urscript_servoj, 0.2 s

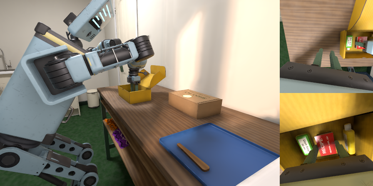R joints 139 4 -107 89 107 -75 79, 485 39 40, 0 0 -100, 1 -100 0, 55. L joints 143 56 -86 117 100 -98 48, 475 254 180, 18 0 -98, -24 -97 -4, 24. Torso joints 304. Base. Camera 111 -840 297, 41 87 -26, 90 -43 -3
servoj([2.4322, 0.0781, -1.8745, 1.5528, 1.8629, -1.3098, 1.3818]) # right
rq_move(128) # right
servoj([2.4894, 0.9715, -1.4995, 2.0424, 1.7382, -1.7019, 0.8366]) # left
rq_move(199) # left
set_torso([0.304])
set_base([0.000, 0.000, 0.0000])

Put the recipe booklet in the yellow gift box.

servoj([2.4246, 0.0773, -1.8778, 1.5524, 1.8555, -1.3049, 1.3834]) # right
rq_move(92) # right
set_base([0.000, 0.000, 0.0002])
